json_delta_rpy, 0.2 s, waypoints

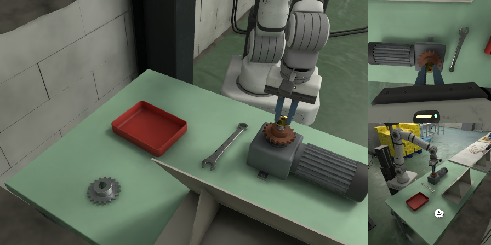R 469 68 157, -1 1 -100, -14 -99 0, 16. Camera 1118 -13 686, -72 -18 -67, -26 97 1

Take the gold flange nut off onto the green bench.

{"arm": {"position": {"x": 0.4, "y": 0.5, "z": 11.0}, "rotation": {"roll": -0.1, "pitch": 0.1, "yaw": -0.1}, "grip": 0.10}}
